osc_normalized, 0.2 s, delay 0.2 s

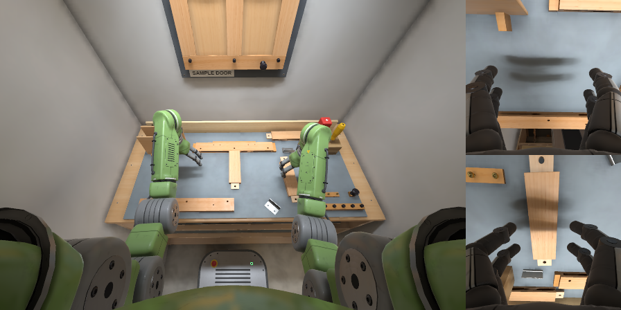R 479 -277 89, 0 0 -100, -7 100 0, 76, tips 19 -46 146, 18 46 147, -18 46 146, -18 -46 147. L 531 225 101, 0 0 -100, 0 -100 0, 126, tips 18 74 147, 18 -74 147, -18 -74 147, -18 74 147. Base. Head 0 56. Camera 105 0 783, 56 0 -83, 0 -100 0

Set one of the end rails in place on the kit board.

[0.006, 0.000, -0.123, 0.000, 0.000, 0.000, -0.20, 0.000, 0.000, 0.000, 0.000, 0.000, 0.000, 0.000, 0.000, 0.000, 0.000, 0.000, 0.000, 0.000, 0.000, 0.000, 0.000, 0.000, 0.000, -1.00, 0.000, 0.000, 0.000, 0.000, 0.000, 0.000, 0.000, 0.000, 0.000, 0.000, 0.000, 0.000, 0.000, 0.000, 0.000, 0.000, 0.000]
